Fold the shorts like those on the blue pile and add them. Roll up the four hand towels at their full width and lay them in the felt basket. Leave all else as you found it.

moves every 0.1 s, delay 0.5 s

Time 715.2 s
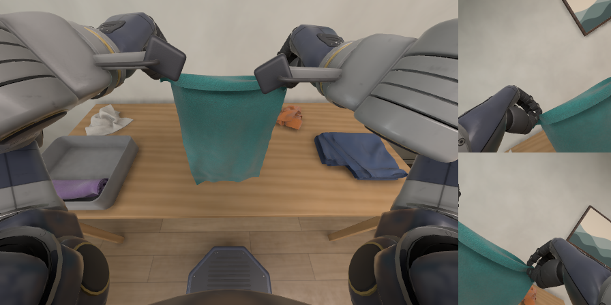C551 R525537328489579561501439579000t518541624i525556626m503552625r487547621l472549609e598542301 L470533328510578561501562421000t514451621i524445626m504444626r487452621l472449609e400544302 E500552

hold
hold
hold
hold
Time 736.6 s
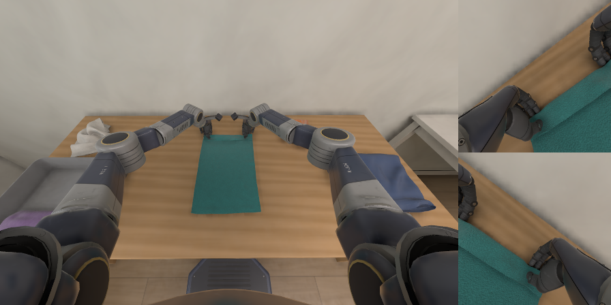C551 R522652402491599489495510599009t516536623i521559624m504562625r487559622l473561609e565577315 L472652402508599489494490401011t515465623i521441624m504438625r487441621l472439610e428579314 E500552

Rr500499500 Lm500503499r500501500l500501500
Rt500509497m500498499l500499500
Rr500499500l500499500
Ri500492498 Li499506499
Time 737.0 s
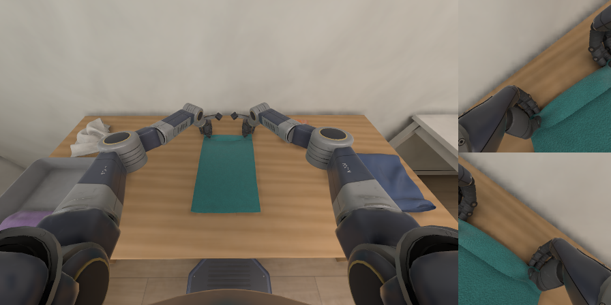C551 R522652402492599487495513599002t517541622i521558624m504559624r487557622l472559609e564577315 L472652402508599487494487401003t516460622i521443624m504441624r487443621l472442610e430579314 E500552

Rr500499500l500499500
hold
Rt500510496m500498499r500499500l500499500 Lt501490497m501504499r500501500l500501500
R500500498i499492497 Li500506498
hold
R500499498 L500500498t501489496i500507498m500504499r500501500l500501500e502498500
R501494498503500500500 L499494497503500500500e493495500
R501488497508500501500e519490498 L499488496507500500500m500505499r500501500e482493497
R501487495510501501500e523490496 L499487495511499500500r500501500l501501500
R501490493511501501500e520493496 L499490494512499499500
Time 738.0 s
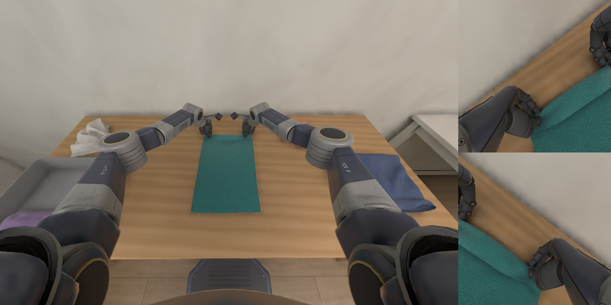C551 R522652402492599487495513599002t516541622i521558625m504558624r487555622l472556609e564577315 L472652402508599487494487401002t516459622i521443625m504442624r487445621l472444610e429579314 E500552

R500493493511501500500e516494496 L499493494511499499500t500488496i499508497r500501500
R500495494511501500500e513496496 L500495494511499499500
R501495495511501501500 L500495495511499499500m500505498l500501500
R501495495511501501500 L500495494511499500500r500501500
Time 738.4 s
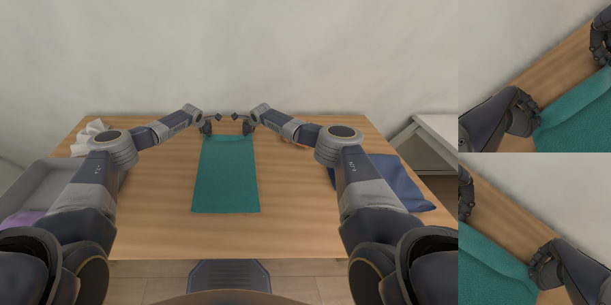C551 R522649401492599494495505600001t516541622i521558625m504558624r487554622l472556609e569575315 L472649401508599494494494400002t516460623i521443625m504443625r487446621l472445610e425577313 E500552

R500496493512501501500 L500496493512499500500i500509497
R500497493513501501500 L500497494513499499500
R500497493514501501500t501509497 L500497494514499499500
R500497494514501500500e507524489 L500497494514499499500
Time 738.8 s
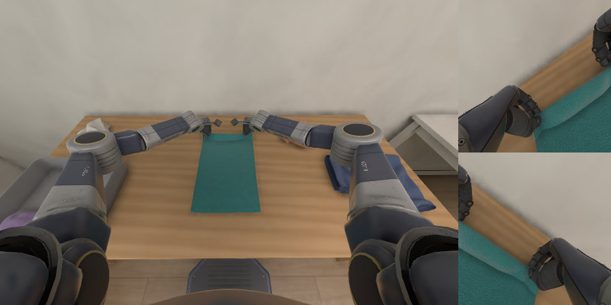C551 R522646400491599512496488599001t516542622i521558625m504558624r487554622l472556609e577571313 L472646400510599512495512401002t516459623i521443625m504442625r487447621l473445610e416575311 E500552

R500498494514501500500e505524488 L500497494514499499500
R501498494514501501500r500499500e504525487 L500498494514498500500t500488496
R501499494514501501500 L500499494513498500500
R500500495513501501500 L500500494513499499500e502525484
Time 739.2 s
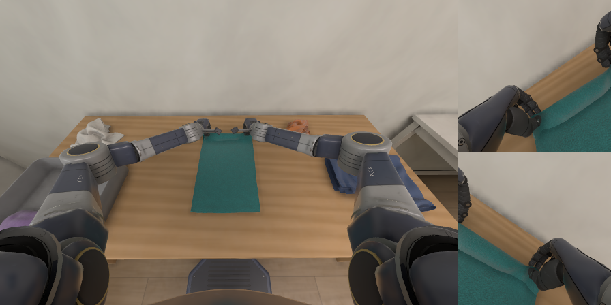C551 R522644399490595530498470595001t516542622i521558625m504558624r487554622l472556609e583576310 L472644398510595530497530405001t516459623i522443625m504443625r487448621l473446610e410581306 E500552

R500500495512502501500m500497499 L499500495513499499500t500488495i499510496r500501500l500501500e504524484
R500501495512502500500 L499501495512499500500m501506497
R500501495513501500500 L499501495512499500500
R501501495512501500500i500490497 L500501495512499500500
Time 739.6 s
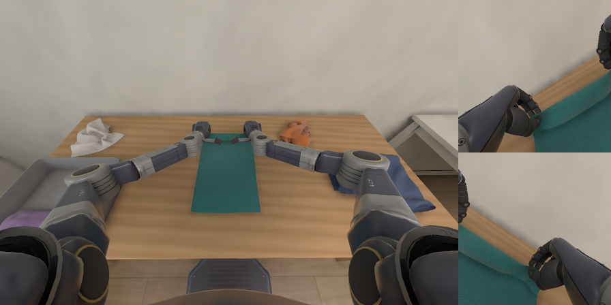C551 R522643397490587549500451587001t516543622i521559625m504558624r487554622l472556609e587586304 L472643397510587549500549413001t516459623i522443625m504442626r487448621l473446610e408594298 E500552

R501500496508500500500 L501500496509500500500
L500499498504500500500
R500499499501500500500t500509497l500499500
hold
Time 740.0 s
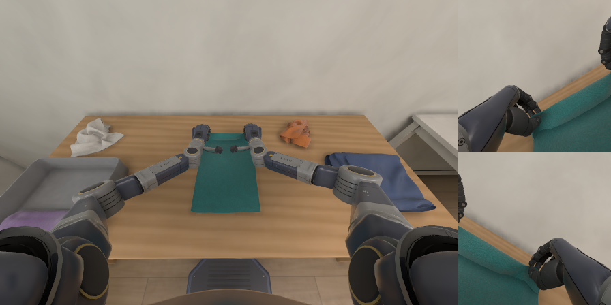C551 R522643396490577562502437578001t516543622i521559625m504558624r487553622l472556609e587596298 L472643395510578562501563422001t516458623i522442625m504442626r487449621l473447610e409604291 E500552

Rm500496499
R500500497501500500500i499489496 L500500497501500500500
R500501494502500501500r500499500 L500501494502500500500
R500502492502500501500 L500501492502500500500
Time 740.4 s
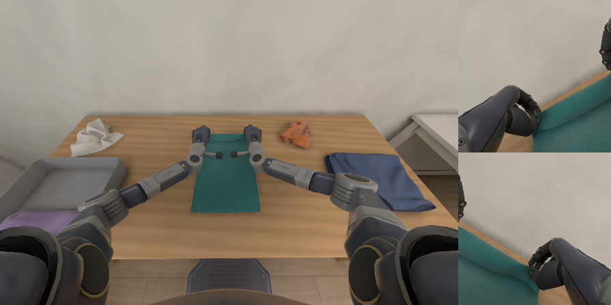C551 R522643395491569571503428570001t516543622i522559626m504558624r487553622l472556609e586601295 L472643395510569571502572430001t517458623i522442625m504442626r487449621l473447609e411610286 E500552

R500502492502500500500l500499500 L500501491502500500500
R500502492e500501499 L500503491502500499500
R500503491501501500500e500501499 L500503492
R500503492 L500503492
R500504492 L500503492
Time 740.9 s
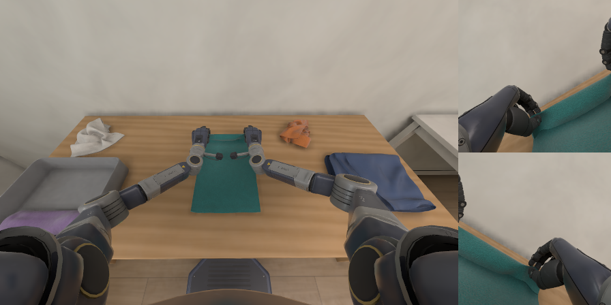C551 R522643394490568572503427569000t516543622i522559626m504558625r487553622l472555609e586602294 L472643394510568572502572431001t517458623i522442625m504442626r487449621l473447609e411610285 E500552

R501503492499499500500 L500503492499500501500
R501503493 L500504493498500501500
R500504494498500500500 L500504494498500500500
R500504494497500499500 L500504494498500500500
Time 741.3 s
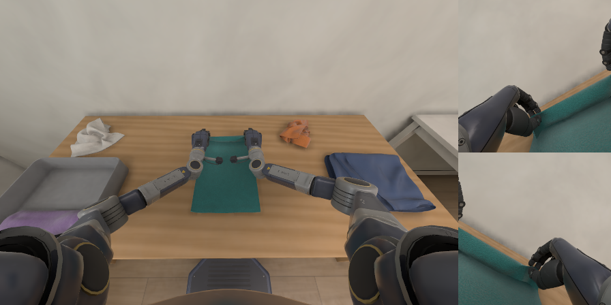C551 R522645391491567574504426567000t516543622i522559626m504558625r487553622l472554609e586603293 L472645390511567574503574433001t517458623i522442625m504442626r487449621l473447609e411612282 E500552

R500502496t501510496
L500500498
hold
hold
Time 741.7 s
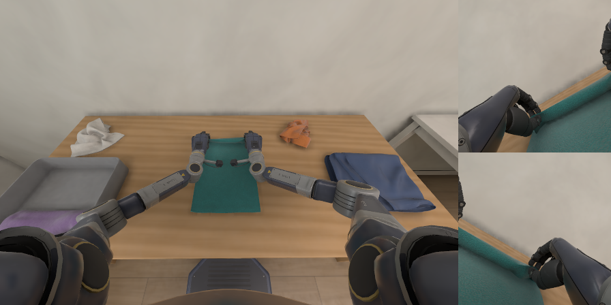C551 R522646388490567573503427568000t516543622i522559626m504557625r487553622l472554609e587604291 L472647387510568573502573432001t517458623i522442625m504442626r487449621l473447609e410614280 E500552

R500501496499500500500 L500501496499500500500
R500502493 L500502494498500500500
R500501495499500500500 L500500495
Lm500506498
hold
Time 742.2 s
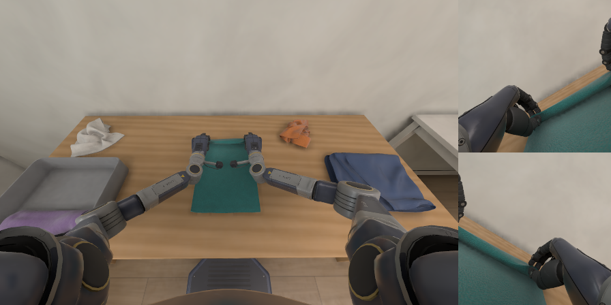C551 R522648387491569571503428570000t516543622i522559626m504557625r487553622l472554609e588605290 L472648386510569572502572430001t517458623i522442625m504442626r487449621l473447609e410614279 E500552

hold
hold
hold
L499499499
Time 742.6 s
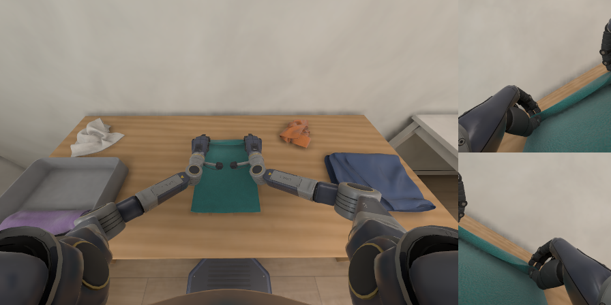C551 R522649385491570570503430571000t516543622i522559626m504557625r487553622l472554609e588605290 L472648384510570570502571429001t517458623i522442625m504442626r487449621l473447609e410614278 E500552

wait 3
R502498500497500500500t501508497i499490497 L498498501496500500500t500489496i499510497e496493506
R503497501493500500500t500507498 L498497501493501500500t499496498i499506498m500503498r500497500l500497500
R502497501491499500500t500504499i499492498m500498500r500501500l500502500 L499497500491501501500t499503501i499501500m500501499r500494500l500495500
R501498500490499499500t500498501i499496499m500499500r500504500l500504500 L499498500490501501500t499505502i499500500m500499500r500493500l499493500
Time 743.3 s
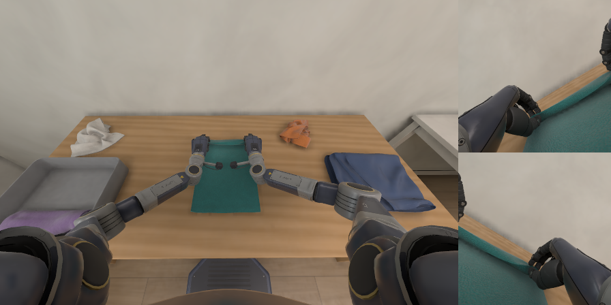C551 R522649385491571570503430571000t516543622i522559626m504557625r487553622l472554609e588605290 L472648384510570570502571429001t516458623i522442625m504442626r487449621l473447609e410614278 E500552

R501498499489499499500t499494502i499499499m500501500r500506500l500506500 L499498500489501500500t498505502m500499500l500495500
R500498499489499500500t499492502i499501499m500502500r500506500l500506500 L500498499489501500500t498506501i500498500m500498500r500496500l500495500
R500498499490499500500t499493501i500502499e503482512 L500498498490501501500t499503500
R499498498491499499500i500502500 L500499498491501501500
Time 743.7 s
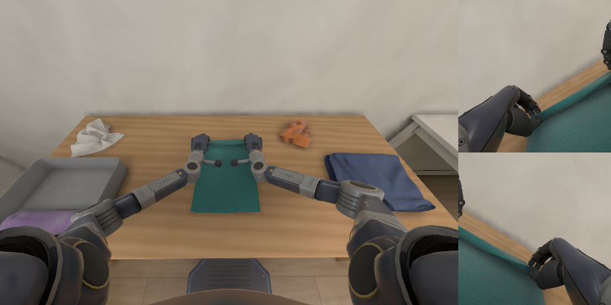C551 R522648385490575565502435576000t516542622i522558626m504557625r487553622l472554609e589604290 L471648385510575565502565424002t516459623i521443626m504443626r487448621l473446609e408612280 E500552

R500499498492499499500t500499500 L501499498491501500500
R500499499491499500500t500499500i500502500m500502500r500502500l500502500 L501499499491501500500t500501500i500498500m500498500r500498500l500499500
R500499499489499500500i500501500 L500499499489501501500
R500498499487499499500t500498500i500502500m500503500r500503500l501503500 L500499499487501501500t500502500i500497500m500497500r500497500l500497500e499471521
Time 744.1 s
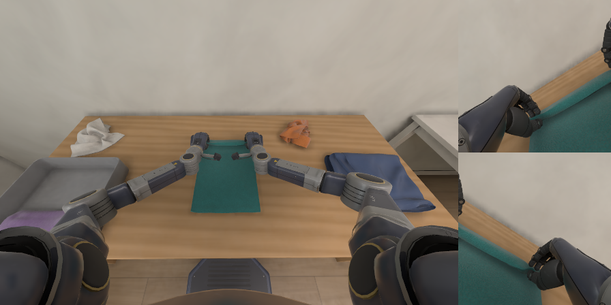C551 R523648385490585552501448585007t515536624i521558625m504558625r487558622l472560609e591598293 L471648385511585552500552415009t515466625i521442626m504442625r487441621l472439609e405606285 E500552

R500499498487499499500 L500499498487501501500
R500499498488499499500t500497500i500503500m500503500r500503500l500503500 L500499498488501501500t500503500i500497500m500497500r500497500l500497500
R499499498489499499500 L500499498489501500500
R500498498491499500500t500497500i500504500m500503500r500503500l500503500e495480510 L500497498491501500500t500503500i500497500m500497500r500497500l500497500
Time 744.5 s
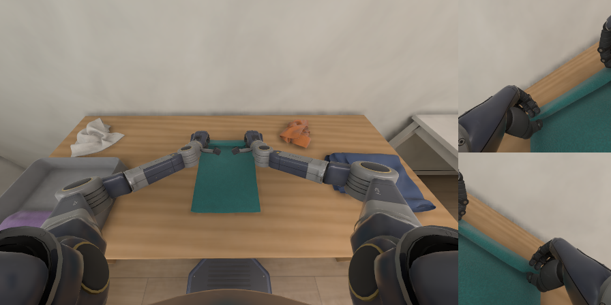C551 R523648384490591540499460592012t515533624i521560625m504560625r487560622l472562609e592591298 L471648384511591539498540408012t515467625i521440626m504440625r487439621l472437609e403598291 E500552

R500494499494499500500 L501494499494501500500
R501490501496500500500t500497500i500503500m500503500r500503500l500503500 L500491501496500500500t501503500i500497500m500497500r500497500l500497500
R501489504495500499500 L499489504495500501500
R500490508494500499500t501497500i500502500m500502500r500503500l500503500 L500490507494501501500t500503500i500498500m500497500r500498500l500498500e508483512
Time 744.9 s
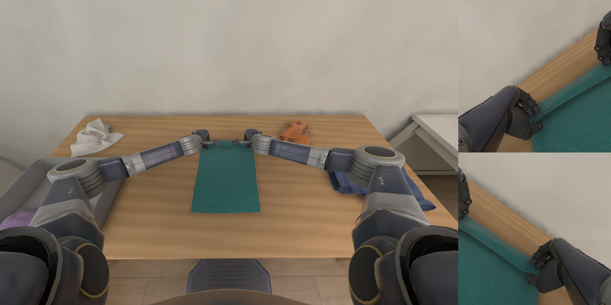C551 R522649383491597522497478598017t515531624i521563625m504563625r487563622l473566609e591581303 L471649383510597521496522402017t515469625i521437626m504437625r487436621l472434610e403587298 E500552

R500490510493500500500 L500490510493501500500e510482513
R500490509494499500500 L500490509494500500500m500499500e510486511
R499493504496499500500 L501493505497500500500
L501497500
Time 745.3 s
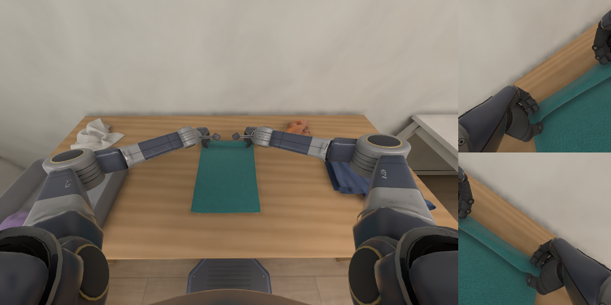C551 R523646383491599512496487599023t514528624i521566625m504566625r487566622l472568609e590574306 L471646383510599512496513401023t515472625i521434626m504434625r487433621l472431609e404582302 E500552

L499499498500500500500
hold
R500501501t500501500r500499500l500499500 L500501501499500500500
R499507511496500500500 L502507511495500501500
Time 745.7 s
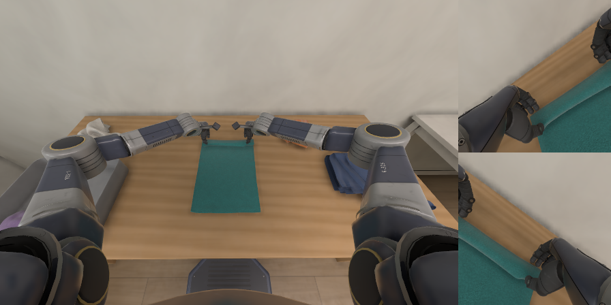C551 R522642387491600503495497600027t515525624i521568625m504568625r487569622l473571609e586569309 L471642386509600503495503400028t515474625i521432626m504432625r487432621l472430609e407574306 E500552

R497513519491499500500i500501500r500498500l500498500 L504513520492501501500t500498500i500501500r500501500l500501500
R497514514492499500500t500505499i500498500m500499500 L503514515493501500500m500502500
R499513505495500499500t500502500m500498500r500498500l500498500 L501512505495500500500t500497500i500502500m500503500r500502500l500502500
R500512499495500499500t500505499r500495500l500496500 L500512499495500500500t500495499i500503500m500501500r500506500l500506500
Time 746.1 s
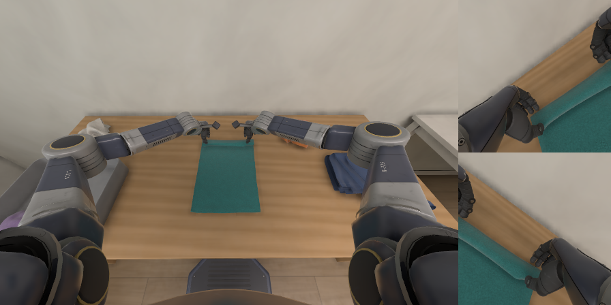C551 R522642387491600502495497600027t515525624i521568625m504568625r487569622l473571609e586568310 L471642387509600502495503400028t515474625i521432626m504432625r487432621l472430609e407574307 E500552

R500511498494499500500t500499500r500499500l500499500 L500512497494501500500t500499500i500501500m500501500r500501500l500501500
R500507498t500504499i500498499m500499499r500496500l500495500e490503503 L500507498496501500500
Rt500498501i500499500m501500500r500502500l500501500e495500502
Ri500501500r500499500l500499500 Lt501502500
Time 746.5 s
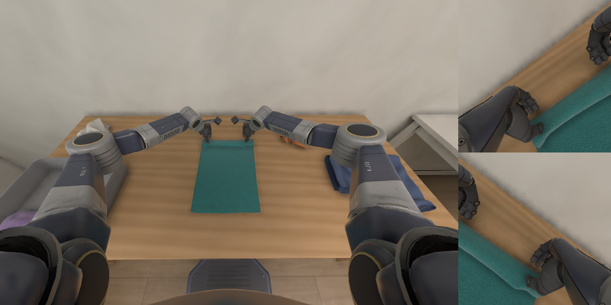C551 R521647392491599492494507600026t515527624i521568625m504567625r487567622l472569609e578571312 L472647392508599493494493400026t515473625i521433626m504432625r487432621l472431609e416576310 E500552

Rt500502500i500499500m500499500r500497500l500498500 Lt501502500
Rt501507498i500496499m500497499l500496500 Lt501500500i500502500m500502500r500501500l500502500
R501501498499500500500t501513496i500493498m500495498 Lt501497499i500503499m500501499r500506500l500506500
Rt501515496i500493499 L500502498499500501500t501490498i500506498m500503499
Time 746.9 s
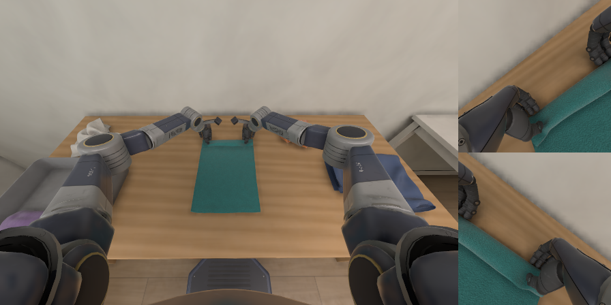C551 R521651393492599485494514599019t515531623i521565625m504565625r487564622l472565609e574574314 L472651392508599485493486401021t514470624i521435626m504434625r487434621l472433610e420578312 E500552

R500501499499500499500i500495499m500497499r500499500 L500502498498500501500t502484496i500508498m500504499
R500501498498500499500i500496499m500497500r500498500l500499500 L500501498498500500500t502485496i500507498m500504499
R500500498498500500500t500506498i500495499m500497500r500497500l500498500 L500501498498500500500r500502500l501501500
R500500498498500500500m500496500l500497500 L501501497498500500500t501491497i500505499m500504499r500502500l500502500
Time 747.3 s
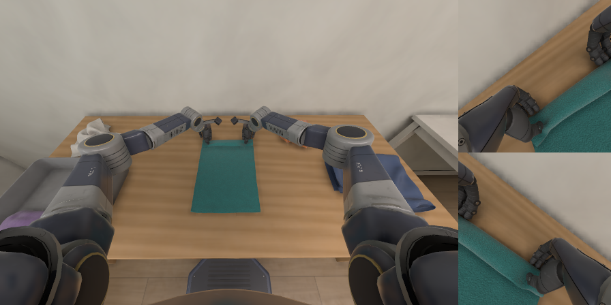C551 R521652392492598485494515599016t515533623i521563624m504564625r487561622l472563609e574574314 L472651392508599485493486401020t515470624i521435626m504435625r487434621l472433610e420578312 E500552

R500500498498500500500t500506498i499494499 L501501497498500500500
R500500498t500507497m500497499r500498500l500498500 Lr500502500
Ri500494498m500497499l500498500 Lt501492497i499505498m500505498l500502500
R500500498t501508497i500494498r500498500 Lm500504499r500502500
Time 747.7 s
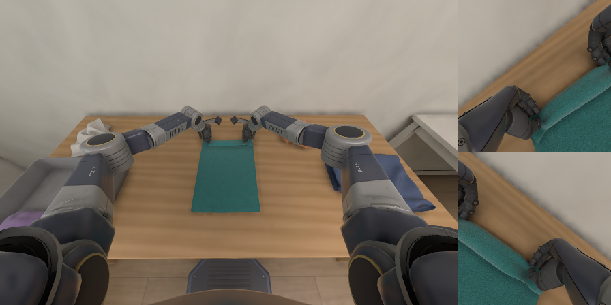C551 R522652392492598482494517598003t516542621i521560624m504561624r487559622l472562609e573574314 L472652392508598482493483402007t516461622i521441624m504437625r487440621l472438610e421578312 E500552

hold
hold
Li500505499m501504499
Rm500497499 Lt501492498
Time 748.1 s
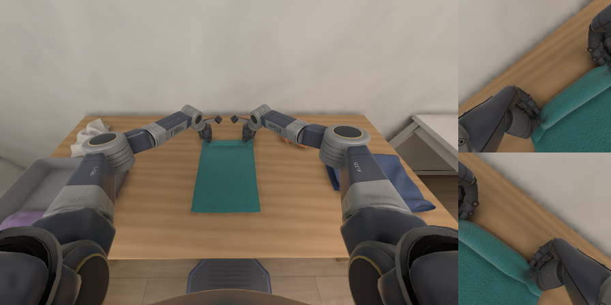C551 R521652392492598480494519598002t516542621i520559624m504559624r487557622l472559609e572574314 L472652392508598480492480402004t516459622i521442624m504438625r487442621l472440610e422578312 E500552

hold
Lt500491497i500506498r500501500l500501500
Li500507498m500505499r500502500l500502500
Ri500493498 Lt500491497
Lm500505498
R501498498503500500500 L499498497503500500500t500490497m500505498
R501494497507501500500t500509497r500499500l501499500 L499495496507499500500i499507498r500501500l501501500e488495497
R501492496509501500500 L499493495509499500500t500490496m500505498
R501491495509501501500m500498500 L499492495510499500500t500490496i499508497l500502500
R501492495510501501500l500499500 L499492495510499499500i500509497m500504499r500501500
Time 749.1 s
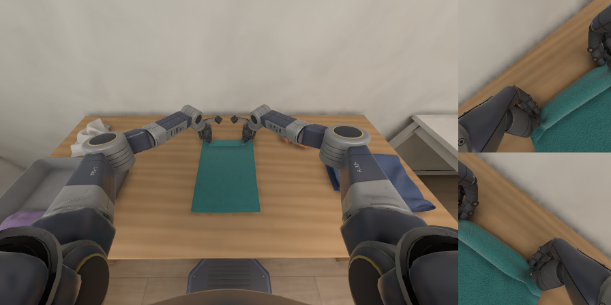C551 R521652392492598480494519598001t516542622i521558624m504557624r487556622l472557609e572574314 L472651392508598480492481402002t516458622i521443625m504440625r487445621l472443610e422578313 E500552

R500493495511501501500i499492498m500497500r500499500e511494497 L499493495511499499500
R500494494511501500500t500509497m500497499 L500495494511499499500
R500495494511501500500l500499500 L501495494511499499500t501490496r500501500
R500495494511501501500t501510497i500492497m500497499r500499500 L500495494511499500500
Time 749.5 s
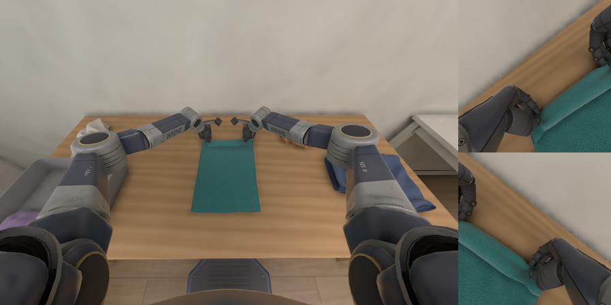C551 R522650391492599488494511599000t516542622i521558625m504557624r487555622l473557609e577572313 L472650391508599488493489401000t516457622i521443625m504442625r487446621l473444610e417576311 E500552

R500495494511501501500t501510496i500491497l500499500 L500495495511499500500e492509492
R501496494512501501500m500496499r500499500l500499500 L500496494512499499500e492513490
R500497494513501501500t500510496r500499499 L500497494513499499500
R500498494514501500500l500499500 L500498493514499499500
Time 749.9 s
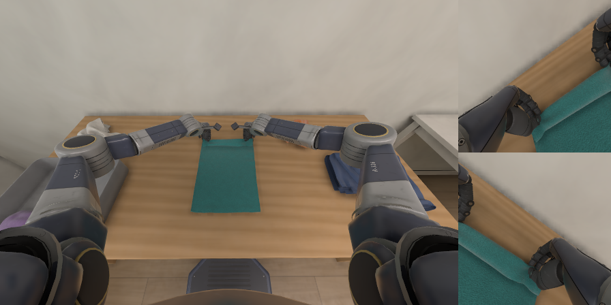C551 R522647390491600505496495600000t516542622i521558625m504556625r487554622l473556609e583570311 L472647390509599505495505400000t516457622i521444625m504443625r487447621l472446609e410576308 E500552

R500498494514501500500r500499500 L500497494514499500500
R500498494514501501500e504523488 L500497494514499500500
R500498494514501501500 L500498494514498499500t501490496m501504498l500501500
R500499494514501500500t500510496 L500499494513498499500e502526482
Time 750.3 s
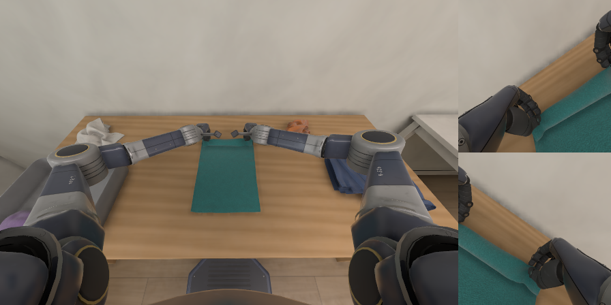C551 R522645389490597522498478597000t517543622i521558625m504556625r487553622l472555609e588574308 L472645388510597522496522403000t516457622i521444625m504443625r487448621l472446609e406580303 E500552

R500499495513501500500 L500500495513499500500e504523484
R500500495512501501500i499490496 L500501495513499500500
R500501495512501501500 L500501495512499499500i499509497
R501502495513501500500m501496498 L500500495512499499500
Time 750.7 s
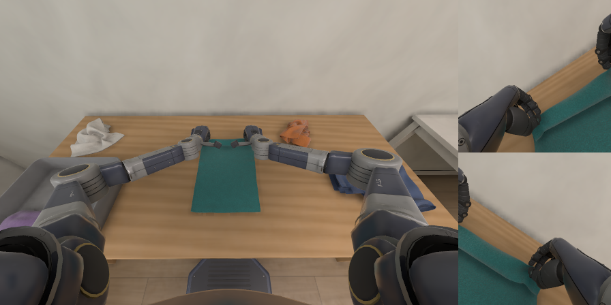C551 R522644387490590542500458591000t517543622i522558626m504555625r487552622l472554609e591584302 L472644387510590542498542409000t516456622i521444625m504443625r487448621l472446609e403592295 E500552

R501501495512501500500 L500501495512499500500
R500500496508501501500 L500501496509499500500
R500500498504500501500 L500500498504500500500r500501500
R500500499 Lt501490496
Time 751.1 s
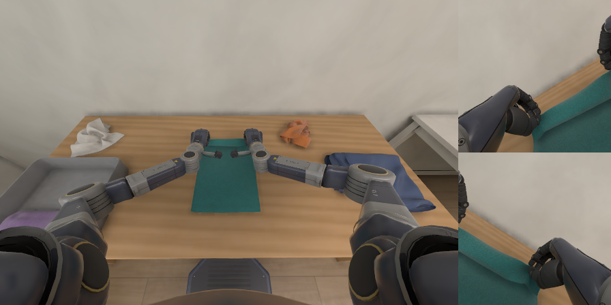C551 R522643386490580559501441581000t517544622i522559626m503555625r487552622l472554609e592594296 L472643385510580559501559419000t516456622i521444625m504443625r487448621l472446609e404603287 E500552

L500499499
hold
R500499494502500500500 L500499494502500500500
R500500488503501500500e501503497 L500500488504500500500
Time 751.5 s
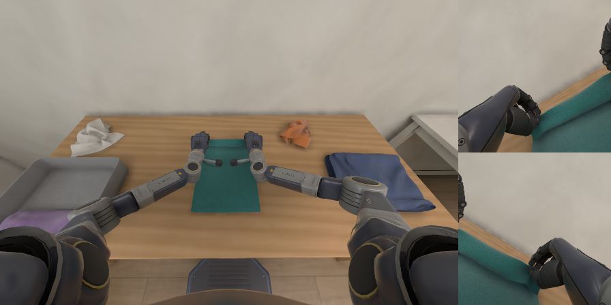C551 R522643385491570571503429570000t517544622i521559625m504556625r487552622l472554609e590601292 L472643384510570571503571430000t516456622i521444625m504443625r487448621l472447609e407611281 E500552

R500502484503501500500 L500502484
R500504484 L500504484e498503491
R500506485499500500500 L500506486499500500500e497501494
R500507487497500500500 L500507487497500500500
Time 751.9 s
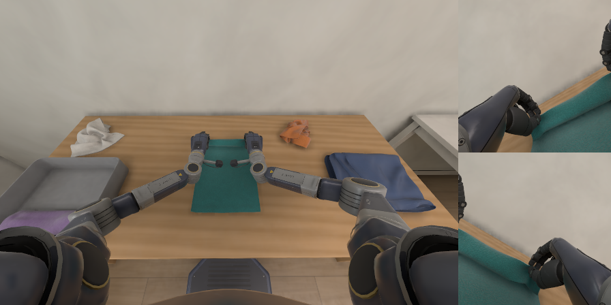C551 R522644385490569571503428570000t517544622i521559625m504556625r487552622l472554609e590601292 L472643384510569571502571430000t516456622i521444625m504443625r487449621l472447609e407611280 E500552

R500508489496499499500 L500507489496500500500
R500506491497499500500 L500506491497500500500
R500503495498500500500 L500504494
hold
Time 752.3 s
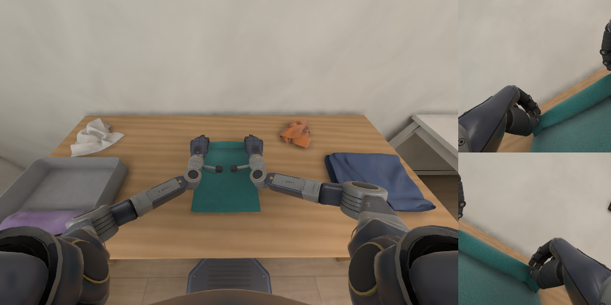C551 R522644379491567574504426567000t517544622i521559625m504556625r487552622l472554609e591603289 L472644379510567574502574433000t516456622i521444625m504443625r487449621l472447609e406613276 E500552

hold
hold
R502498500497500500500t500508497i499491497 L499498501496500500500
R503497501493499500500t500507498m500497499 L498496501493501501500t500496498i499505498m500502499r500497500l500498500
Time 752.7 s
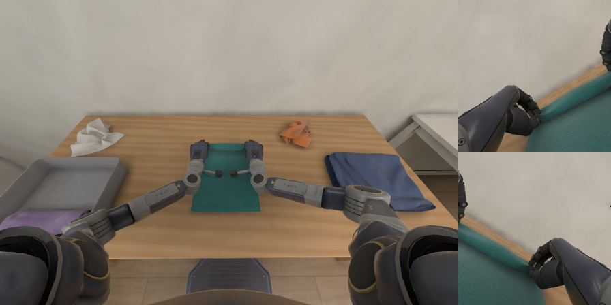C551 R522648374490570571503429570000t517544622i521559625m504556625r487552622l472554609e593604287 L472647374510570571502571429000t516456622i521444625m504443625r487449621l472447609e405614273 E500552

R502497501491499500500t499503499i499493498m500498499r500501500l500501500 L499496500491501501500t499504501i500501499m499500500r500494500l500495500
R501497500490499499500t499497501i500497499m500501500r500504500l500504500 L499498500489501500500t499508502i500498500m500499500r500493500l501494500
R500498499489499499500t499492502i500499500m500502500r500506500l500506500 L499498500489501500500t499508502l500495500
R500498499489499499500t499490502i500501500m500504500r500508500l500506500e503483512 L500498499489501501500t499508502i500496501m500497501r500496500l500495500
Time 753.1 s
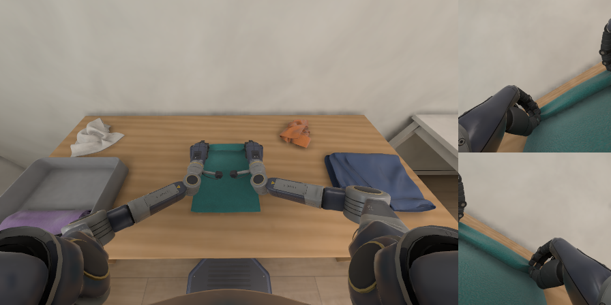C551 R522648374491571570503430571000t517544622i521559625m504556625r487552622l472554609e592604287 L472648374510570570502571429000t516456622i521444625m504443625r487449621l472447609e405614273 E500552

R500498499490499499500t499491502i500502500r500505500l500505500 L501498498490501501500t500504501
R500499499491499500500t499496501 L500498499492501501500m500498500
R500499499492500500500t500499500l500502500 L500499499492501500500
R500498499492500500500t500499500i500502500m500502500r500503500l500503500 L500499499492501500500t500502500i500498500m500498500r500498500l500498500
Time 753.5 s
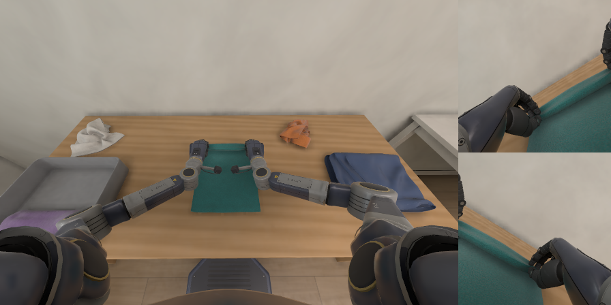C551 R522647374490579561502439579000t516543622i521559626m504556625r487553622l472555609e595600289 L471647374511579560501560420001t516460623i521444625m504443625r487444621l472442609e402610276 E500552

R500498499492499499500i500502500 L500498499492500501500
R500498499492499499500r500502500 L500498499492500501500m500498500e498482515
R500498499492499500500 L500498499492501500500
R500498499492499500500t500497500i500503500m500503500r500502500l500502500 L500498499492501500500t500503500i500497500m500497500r500497500l500497500
